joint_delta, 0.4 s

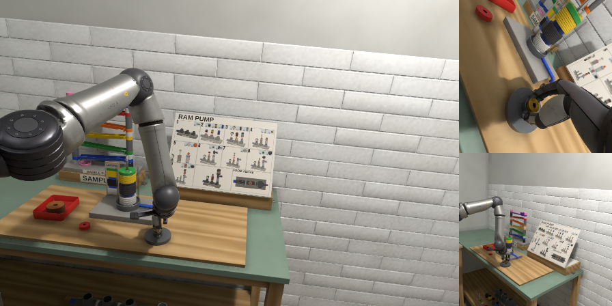R joints 119 41 -41 116 -56 54 13, 285 -424 37, 0 0 -100, 99 -11 0, 23, tips 13 22 104, 20 58 105, 5 58 105, -8 34 53. Torso joints 801. Base. Camera -521 -266 611, 85 -40 -34, -40 -91 9

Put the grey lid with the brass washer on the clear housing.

R511492488506489501508485t501509498i500495499m500495499r500500497 B500500500
